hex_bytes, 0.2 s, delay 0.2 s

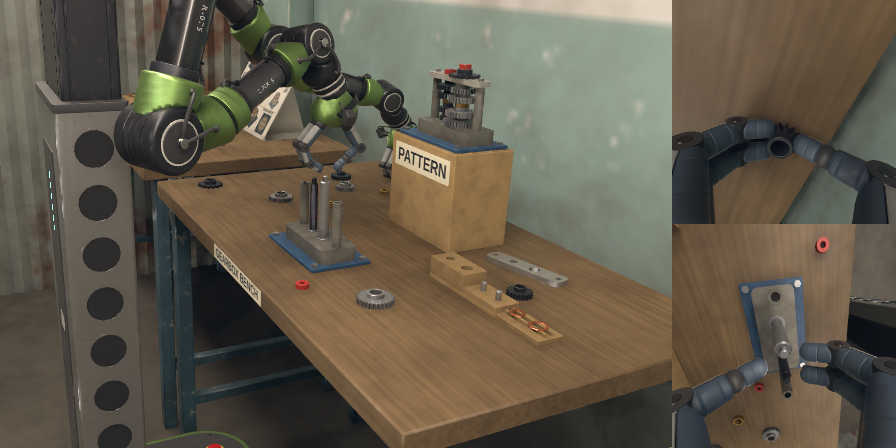R -6 361 1363, -10 99 -5, -89 -11 -43, 28, tips 0 -23 130, 12 22 130, -12 21 131. L 189 527 1938, 1 100 0, 74 0 67, 15, tips 0 16 128, 12 -16 130, -12 -17 131. Base. Camera 529, 1 32 95, 100 -3 0

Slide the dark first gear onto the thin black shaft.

9027B98228117CA9C3DAD8008038008008018008008018007486857507FE800832FEF800800800800800800800800800800800800
